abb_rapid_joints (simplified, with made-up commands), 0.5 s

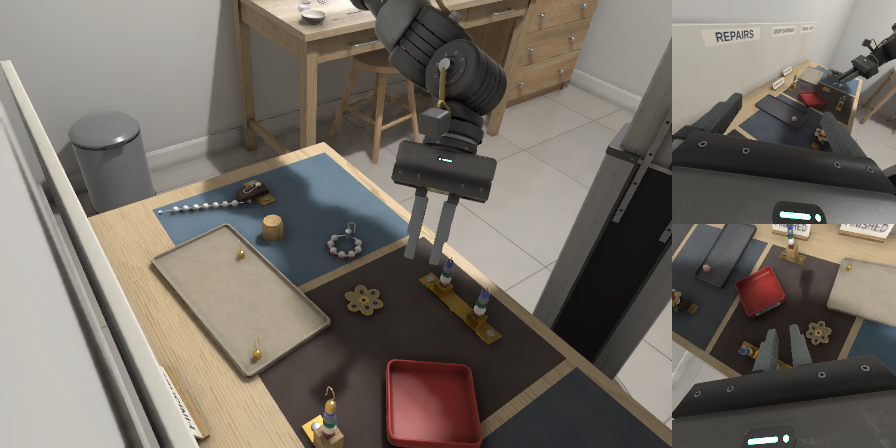R joints 22 47 -74 120 7 -57 -124, 432 -189 98, 62 24 -74, 36 -93 0, 18. L joints 67 46 -118 64 28 51 -107, 604 259 214, 24 -94 -24, -97 -23 -7, 110. Torso joints 946. Base. Camera 842 -10 507, -61 -46 -65, -63 77 4
T_ROB_R: MoveAbsJ [21.8,46.9,-74.3,119.9,6.9,-56.9,-124.0], v10, fine, tool0;
T_ROB_R: g_MoveTo 18.0;
T_ROB_L: MoveAbsJ [66.7,45.7,-117.6,64.2,28.3,50.6,-106.9], v10, fine, tool0;
T_ROB_L: g_MoveTo 110.0;
Set_torso [945.9];
Set_base [0.0,0.0,0.0];

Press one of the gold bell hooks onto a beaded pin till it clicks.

T_ROB_R: MoveAbsJ [40.7,46.4,-69.6,100.6,-35.5,-36.0,-99.9], v300, fine, tool0;
